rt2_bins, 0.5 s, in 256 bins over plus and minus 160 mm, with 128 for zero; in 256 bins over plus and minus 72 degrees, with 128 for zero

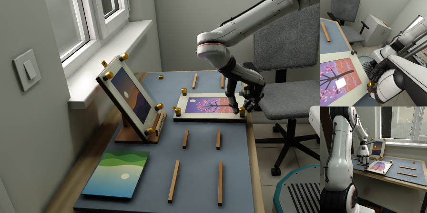R 491 88 70, 2 1 -100, -91 -42 -2, 24, tips 21 43 176, 33 88 178, 9 89 177, -14 60 81, -32 59 73. Base. Camera 647 1109 632, 12 -88 -47, -99 -8 -10

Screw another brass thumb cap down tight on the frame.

0 128 129 131 128 128 200 206 128 128 128 128 128 128 128 129 128 127 129 135 129 126 134 128 128 128
